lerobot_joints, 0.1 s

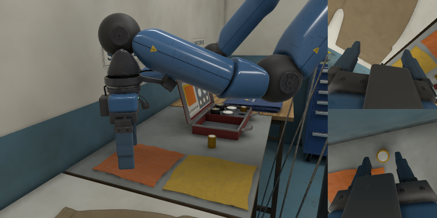R joints 8 32 51 -7 -67 23, 669 -326 83, 27 -15 -95, -50 -87 0, 55. L joints 5 30 83 0 -114 -5, 600 260 233, 0 0 -100, 0 -100 0, 94. Torso joints 793. Base. Camera 550 738 457, -5 -96 -28, -100 6 -3
{"right_j1.pos": 8.4, "right_j2.pos": 32.1, "right_j3.pos": 51.3, "right_j4.pos": -6.7, "right_j5.pos": -67.0, "right_j6.pos": 23.2, "right_grip.pos": 58, "left_j1.pos": 4.9, "left_j2.pos": 30.5, "left_j3.pos": 83.2, "left_j4.pos": 0.0, "left_j5.pos": -113.7, "left_j6.pos": -4.9, "left_grip.pos": 100, "t1.pos": 793.0, "forward.pos": 0.0, "left.pos": 0.0, "turn_left.pos": 0.0}

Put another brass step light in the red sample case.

{"right_j1.pos": 8.4, "right_j2.pos": 32.8, "right_j3.pos": 48.0, "right_j4.pos": -6.8, "right_j5.pos": -64.3, "right_j6.pos": 23.5, "right_grip.pos": 58, "left_j1.pos": 4.9, "left_j2.pos": 30.5, "left_j3.pos": 83.2, "left_j4.pos": 0.0, "left_j5.pos": -113.7, "left_j6.pos": -4.9, "left_grip.pos": 100, "t1.pos": 793.0, "forward.pos": -0.1, "left.pos": 0.0, "turn_left.pos": 0.0}
